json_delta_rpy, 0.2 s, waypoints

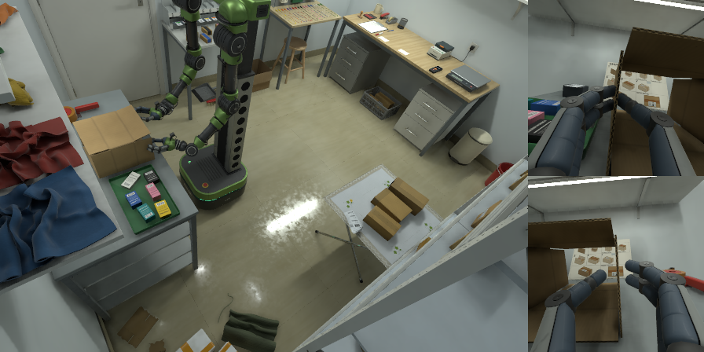R 487 -79 119, 95 4 31, 3 -100 4, 26, tips 0 -22 145, 12 21 147, -12 21 147. L 519 186 119, 95 4 31, 3 -100 5, 0, tips 0 7 144, 12 -7 146, -12 -7 147. Base. Camera 809 1331 1333, -46 -43 -77, -81 57 16

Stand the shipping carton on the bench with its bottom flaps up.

{"right": {"position": {"x": 33.9, "y": -0.1, "z": -0.1}, "rotation": {"roll": 1.4, "pitch": 0.0, "yaw": 0.0}, "index": {"index_x": 0.0, "index_y": 0.3, "index_z": 0.1}, "middle": {"middle_x": 0.0, "middle_y": 0.1, "middle_z": 0.0}}, "left": {"position": {"x": 0.2, "y": 0.2, "z": -0.2}, "rotation": {"roll": -0.1, "pitch": 0.0, "yaw": -0.1}, "thumb": {"thumb_x": 0.0, "thumb_y": -29.4, "thumb_z": -19.8}, "index": {"index_x": 0.0, "index_y": 24.6, "index_z": -14.3}, "middle": {"middle_x": 0.0, "middle_y": 28.0, "middle_z": -15.8}}, "base": {"forward": 0.1, "left": 0.0, "turn_left": 0.0}}
